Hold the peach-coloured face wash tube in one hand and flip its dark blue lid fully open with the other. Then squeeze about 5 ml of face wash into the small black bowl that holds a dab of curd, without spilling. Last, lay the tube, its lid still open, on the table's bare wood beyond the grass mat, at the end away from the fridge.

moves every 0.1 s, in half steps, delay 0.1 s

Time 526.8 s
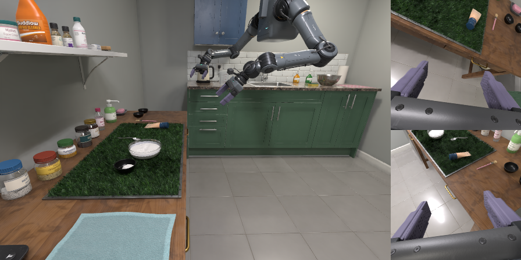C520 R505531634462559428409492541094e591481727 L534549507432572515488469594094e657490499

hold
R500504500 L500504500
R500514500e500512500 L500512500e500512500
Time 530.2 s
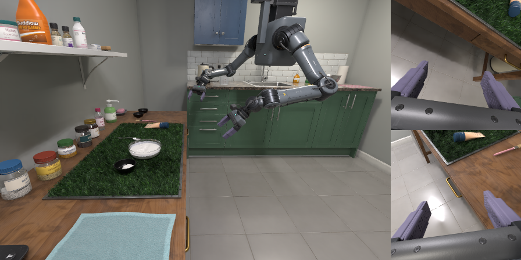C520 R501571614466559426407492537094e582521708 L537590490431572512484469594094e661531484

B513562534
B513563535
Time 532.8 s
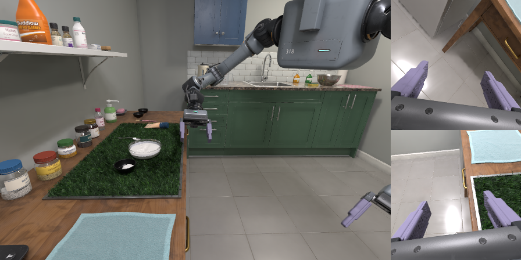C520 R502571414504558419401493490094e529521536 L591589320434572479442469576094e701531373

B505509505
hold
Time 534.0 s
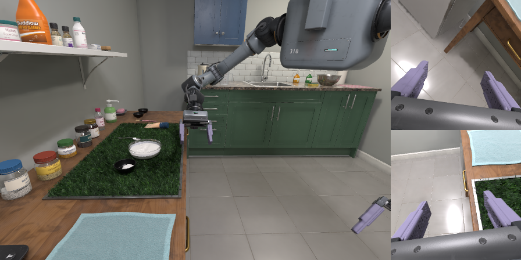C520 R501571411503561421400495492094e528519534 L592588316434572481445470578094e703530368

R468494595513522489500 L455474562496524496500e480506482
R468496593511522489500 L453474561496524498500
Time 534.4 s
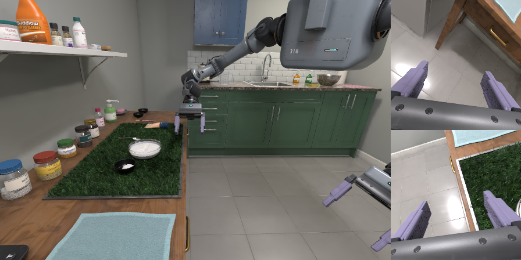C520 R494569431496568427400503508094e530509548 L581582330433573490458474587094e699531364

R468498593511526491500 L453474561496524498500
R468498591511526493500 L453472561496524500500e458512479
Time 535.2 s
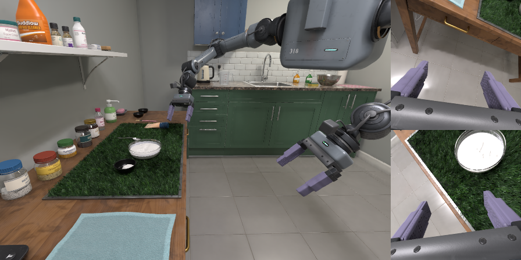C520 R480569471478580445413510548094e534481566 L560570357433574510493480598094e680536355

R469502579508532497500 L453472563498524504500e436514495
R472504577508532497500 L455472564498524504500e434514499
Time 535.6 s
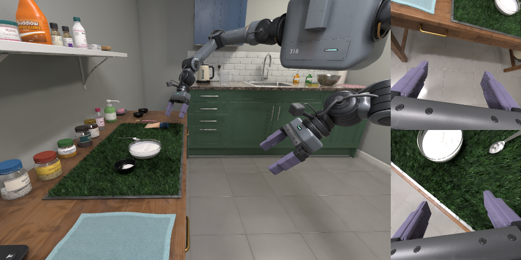C520 R473569489469585457428509569094e535469568 L550564371434572521511482598094e666539353

R473506567506534499500 L455472562497524506500
R475508566506536501500 L455472564497524506500
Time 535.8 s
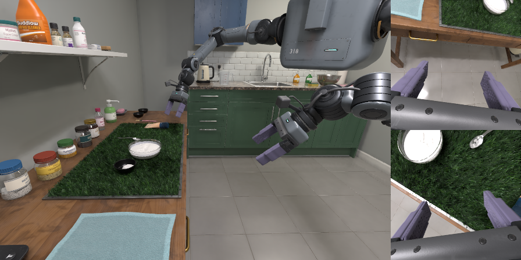C520 R469570497465586463437508578094e535465568 L545561378435572525519484597094e658539353

R476510560506536501500 L455474562497524506500e432492493
R476510554506536501500 L453472561497524508500e435484485
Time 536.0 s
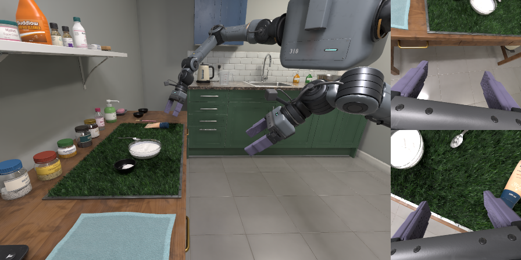C520 R466571504460587470449506586094e535463568 L540558385436570530529485595094e651539353

R477510550506536503500 L455472560497522508500
R479512546504536504500 L455472562497522508500
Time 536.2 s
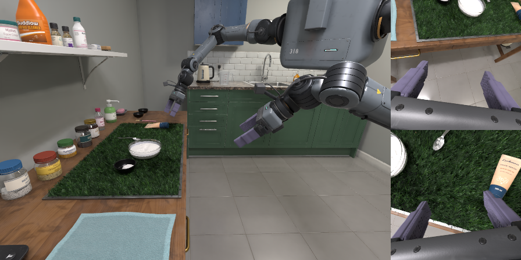C520 R464571509457587476458504591094e535463568 L536556390437569534536487592094e644538351

R479514542503536506500 L455472564497522508500
R480514538503536506500 L455472562499522508500
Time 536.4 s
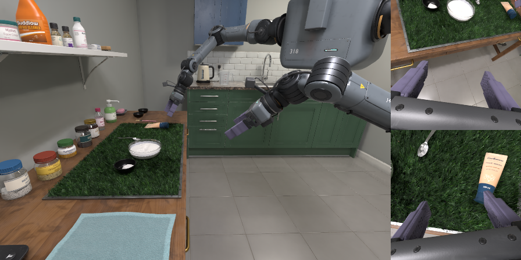C520 R461573515452587485474502597094e535464568 L530552398438568540546490588094e636537352

R480514532503536506500 L455472560499522508500
R483516526503534508500 L460474554499520508500e445490524
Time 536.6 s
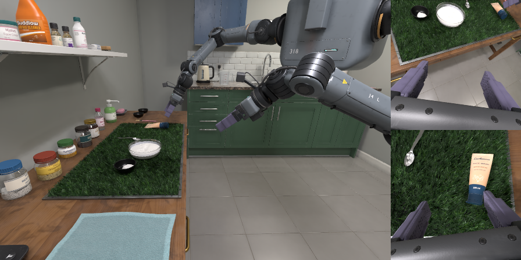C520 R459574519450586491484501599094e535467568 L526550404439567543551491585094e629536354

R484516522501534510500 L467478547499516508500
R488516519501532510500 L476486534499512506500
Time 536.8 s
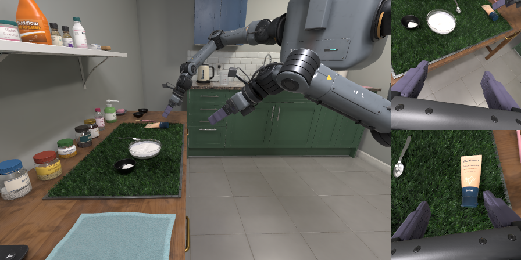C520 R457576523446584501501499600094e535471568 L520546412441565549560494580094e623534356

R491514513501526508500 L486492519500506504500
R493510505501518506500 L493494507500502502500
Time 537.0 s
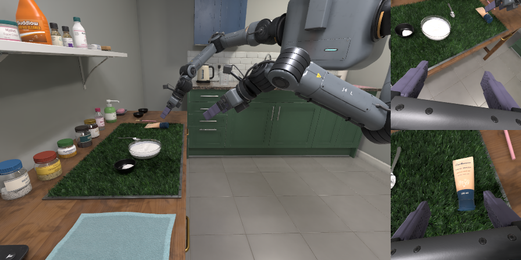C520 R455578525443582508514500599094e535476567 L517544416442563552564496577094e619533358

R496506502500512504500
R498504502500506502500 L500500500
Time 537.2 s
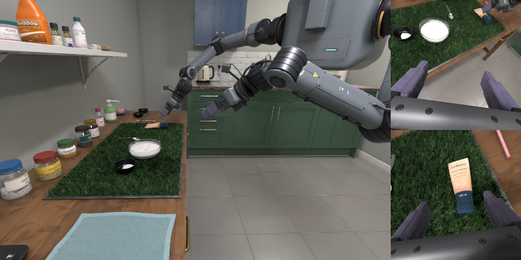C520 R455579526442581512520500598094e535479567 L516544417442563552565496576094e618533359

L502500500500500500500
R500500500
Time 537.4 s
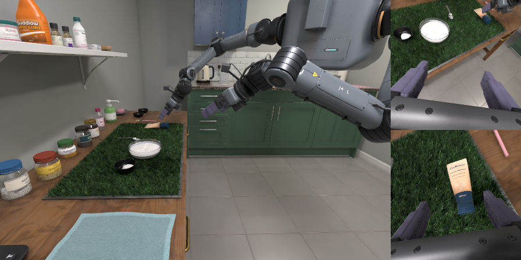C520 R454580526442580514524500597094e535480566 L516544417442563552565496576094e618533359

hold
R498502500
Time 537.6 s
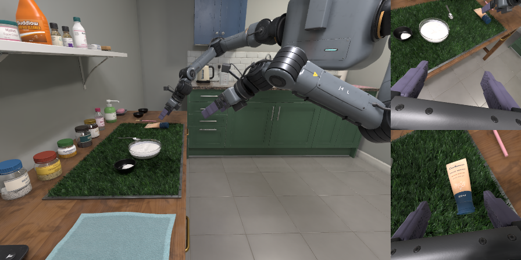C520 R454580526442580514524500597094e535480566 L516544417442563552565496576094e618533358

R493512505
R489524513
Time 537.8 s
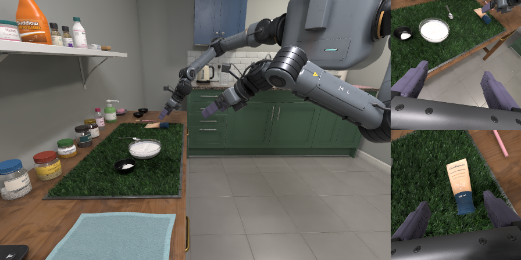C520 R454580526442580514524500597094e535481566 L516544417442563552565496576094e618533358

R480544518
R472560521500502500476
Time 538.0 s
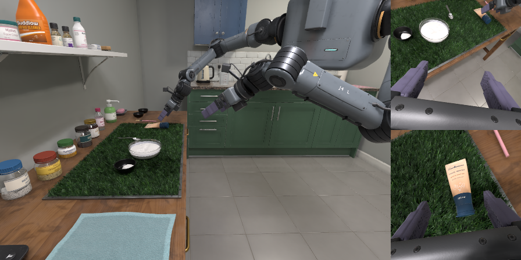C520 R453582527442580514524500597094e535483566 L516544417442563552565496576094e618533358

R472562519
R474552513500500502468
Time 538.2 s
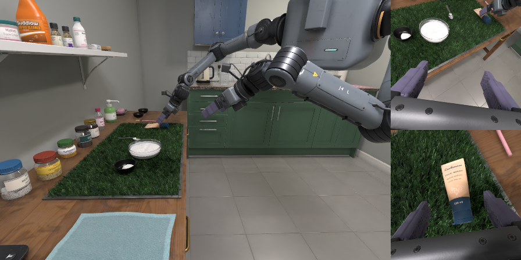C520 R450589530442580515524500597094e535489565 L516544417442563552565496576094e618533358

R481538508
R488522503
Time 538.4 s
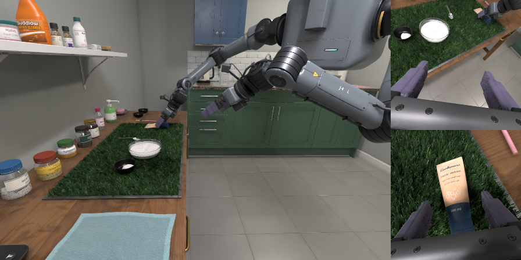C520 R447595531442580515525500597080e536495562 L516544417442563552565496576094e618533358

R494510501
hold
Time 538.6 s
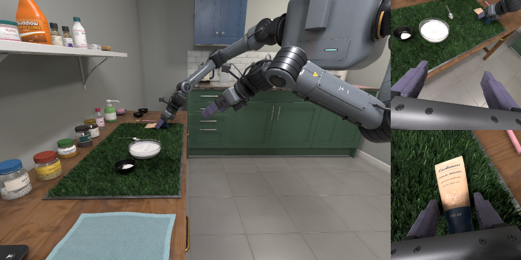C520 R445598531441580515524500597062e536498561 L516544417442563552565496576094e618533358

hold
hold
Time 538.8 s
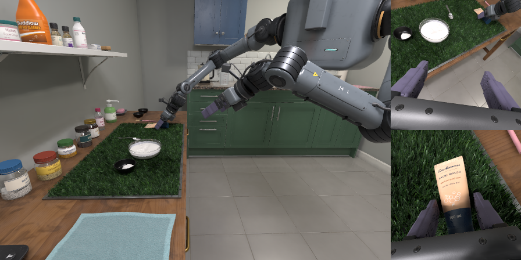C520 R445598532441580515524500597062e536498561 L516544417442563552565496576094e618533358

hold
R500500500500500500493
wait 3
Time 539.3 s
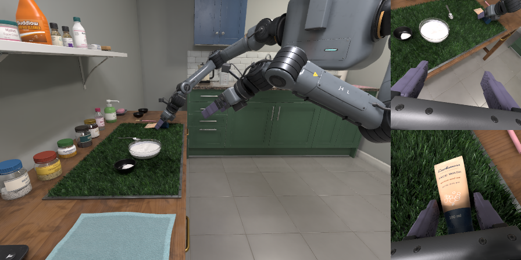C520 R445598532441580515524500597062e536498561 L516544417442563552565496576094e618533358

R502500500500500500493
R502500500500500500493
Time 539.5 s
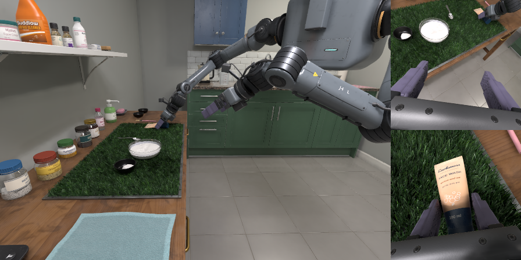C520 R445598532441580515524500597051e536498561 L516544417442563552565496576094e618533358

R500500500500500500493
R500500500500500500493
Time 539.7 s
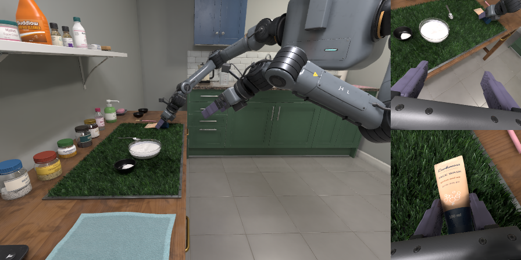C520 R445598532441580515524500597048e536498561 L516544417442563552565496576094e618533358

hold
R500500500500500500493
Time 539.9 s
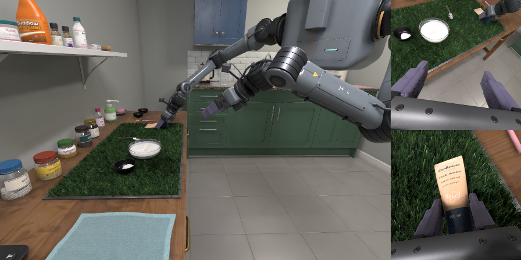C520 R445598532441580515524500597046e536498561 L516544417442563552565496576094e618533358

hold
hold
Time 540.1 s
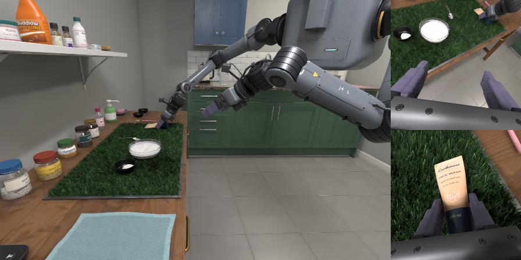C520 R445598532441580515524500597046e536498561 L516544417442563552565496576094e618533358

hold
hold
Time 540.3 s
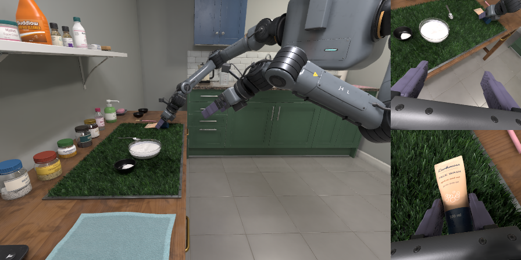C520 R445598532441580515524500597046e536498561 L516544417442563552565496576094e618533358

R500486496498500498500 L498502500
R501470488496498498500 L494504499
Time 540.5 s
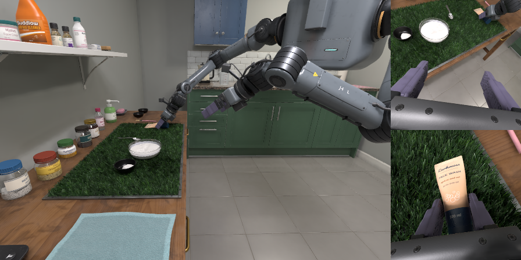C520 R445598531442580514524500597046e536498561 L516544417442563552565496576094e618533358

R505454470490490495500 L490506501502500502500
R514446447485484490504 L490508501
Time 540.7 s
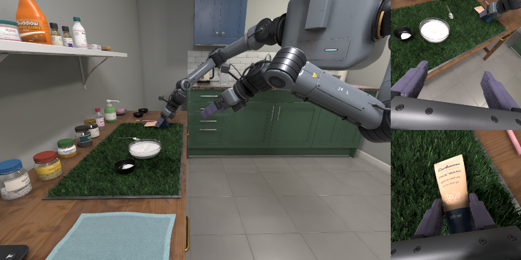C520 R446594529442581512523502597047e535495562 L515544417442563552565496576094e618533359

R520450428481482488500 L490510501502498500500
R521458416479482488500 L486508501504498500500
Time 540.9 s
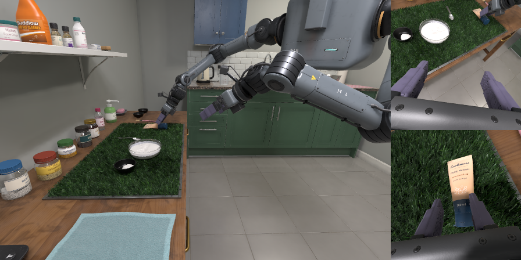C520 R447588523445583503516507598047e535490564 L514545417442562553565496576094e618533359

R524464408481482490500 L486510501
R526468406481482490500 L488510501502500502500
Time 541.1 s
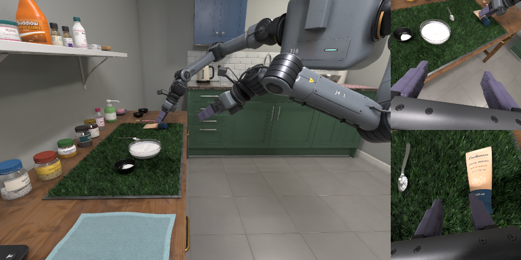C520 R450583513449586493510514598047e534488564 L513546417441561553564495576094e618534360

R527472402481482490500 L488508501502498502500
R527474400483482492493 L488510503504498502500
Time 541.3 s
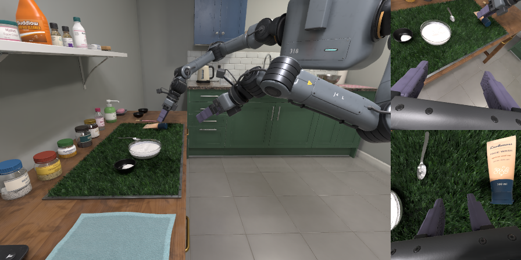C520 R453580503453587483504521598041e534487564 L511547417441560553564495577094e618534360

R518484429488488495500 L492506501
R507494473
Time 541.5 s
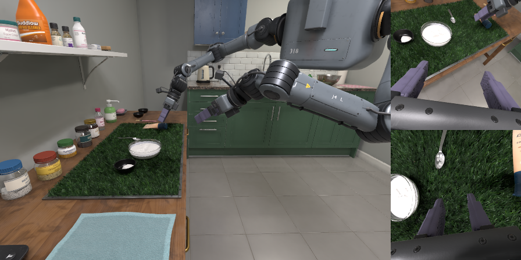C520 R456577492456587475499527596041e533489562 L510548417440559554564495577094e618534361

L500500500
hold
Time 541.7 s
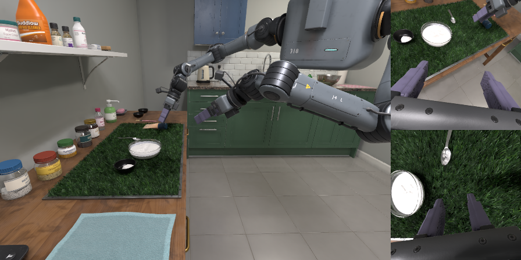C520 R456577491457587474498528596037e533490562 L510548417440559554564495577094e618534361

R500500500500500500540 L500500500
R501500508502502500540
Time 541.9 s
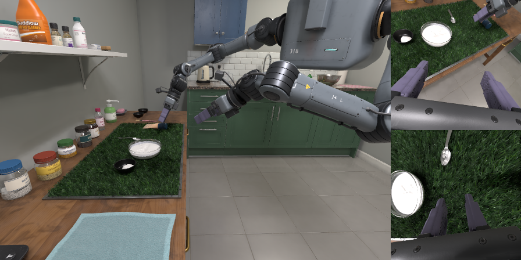C520 R456577491457587474498528596034e533490562 L510548417440559554564495577094e618534361

R500498522504504502540
R499496548506506503540
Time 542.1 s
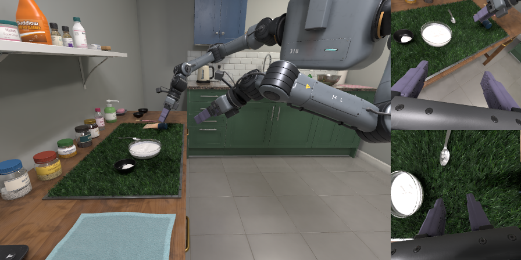C520 R456577492457587476499527596046e533490562 L510548417440559554564495577094e618534361

R498496574510512505540
R495496588515516508500
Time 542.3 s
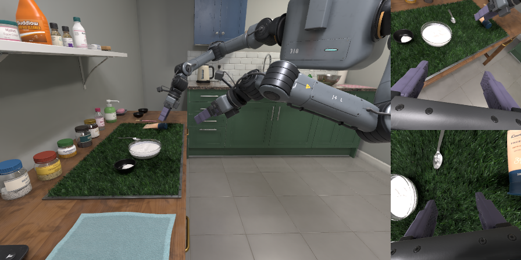C520 R456576498455587479502524597073e533487564 L510548417440559554564495577094e618534361

R494500592517518508500
R493504588519520508500
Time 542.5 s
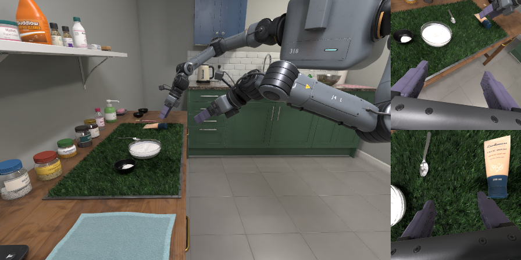C520 R455576508451586488507518598076e534481566 L510548417440559554564495577094e618534361

R492508580521522510500
R489512561519522510500
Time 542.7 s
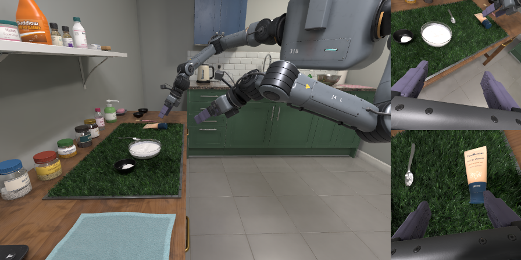C520 R454577518448585498515511598094e535477567 L510548417440559554564495577094e618534361

R490514541517520510500
R491514523515514508500
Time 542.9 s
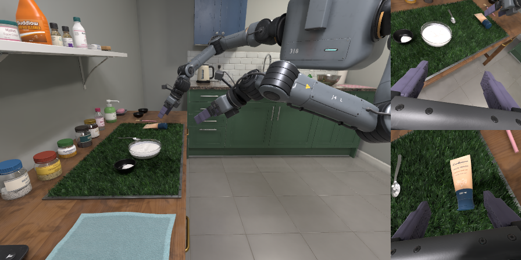C520 R453578524445583508522505597094e535478567 L510548417440559554564495577094e618534361

R495510512510510505500
R495504506
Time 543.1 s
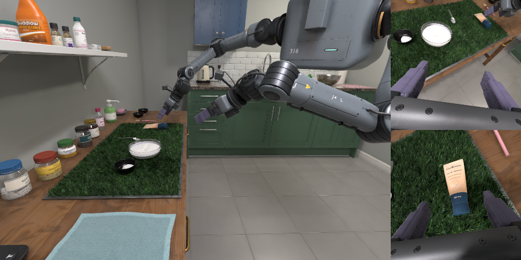C520 R452580526443581515527501596094e535481566 L510548417440559554564495577094e618534361

R498502502502502502500
hold
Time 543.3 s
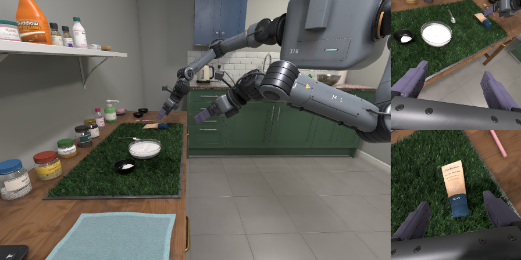C520 R452580527443580517528501596094e535483566 L510548417440559554564495577094e618534361

hold
R500502500
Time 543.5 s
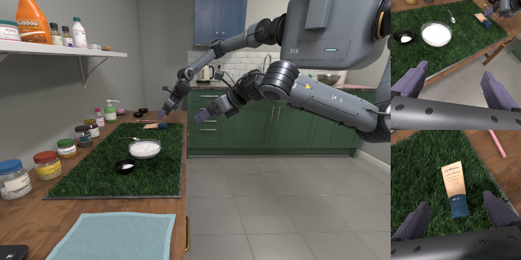C520 R452580526442580517529500596094e535483566 L510548417440559554564495577094e618534361

R494512501
R488526503
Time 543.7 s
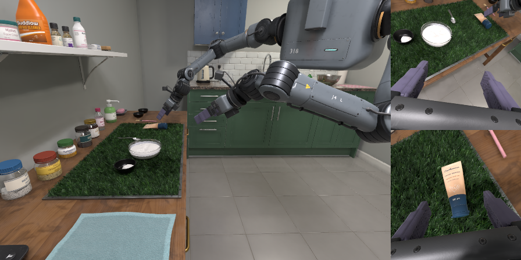C520 R452580527442580517528500596094e535484566 L510548417440559554564495577094e618534361

R479546504
R473560507500500500477
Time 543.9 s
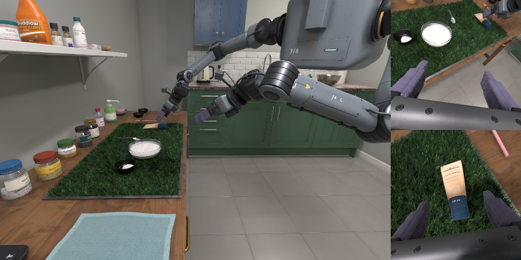C520 R451583527442580517528500596094e535486565 L510548417440559554564495577094e618534361

R471560507
R475550507500500500469
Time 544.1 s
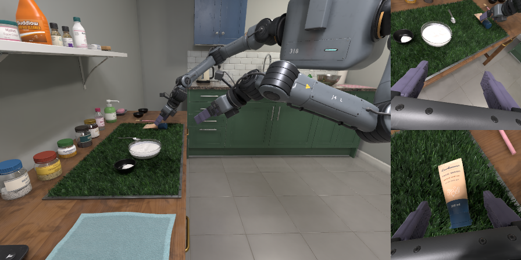C520 R447591528443580517529500596094e535493563 L510548417440559554564495577094e618534361

R481536506
R489522505
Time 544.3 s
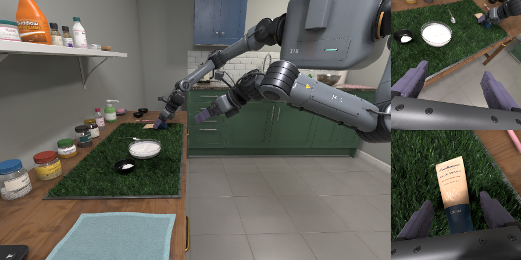C520 R444596529443580517528500596075e535498560 L510548417440559554564495577094e618534361

R496510502
hold
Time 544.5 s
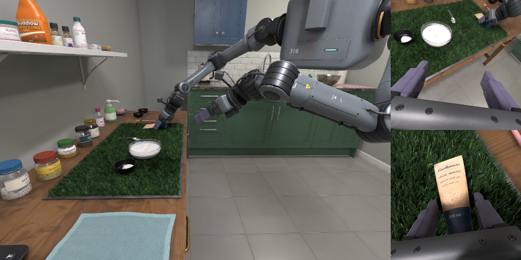C520 R443598529443580517528500596063e535501559 L510548417440559554564495577094e618534361

hold
R500498500500502500493
hold
